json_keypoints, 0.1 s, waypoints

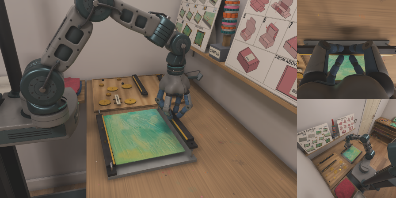R 528 -117 88, 0 0 -100, -67 -74 0, 30, tips 0 -25 155, 24 0 155, 0 24 155, -24 0 156. Base. Camera 256 -844 520, 21 87 -44, 97 -23 1
{"arm": {"points": [528.2, -116.8, 208.3, 544.7, -98.1, 88.3, 511.3, -135.2, 88.2], "thumb": [0.0, -24.7, 155.0], "index": [24.3, 0.0, 155.4], "middle": [0.0, 24.2, 155.3], "ring": [-23.8, 0.0, 155.7]}, "base": [0.0, 0.0, 0.000]}

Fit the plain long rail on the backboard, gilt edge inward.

{"arm": {"points": [529.3, -115.5, 200.3, 540.3, -101.7, 80.4, 517.3, -127.7, 80.3], "thumb": [0.0, -5.9, 145.8], "index": [-7.1, 0.0, 136.2], "middle": [0.0, -6.4, 136.0], "ring": [6.9, 0.0, 136.7]}}
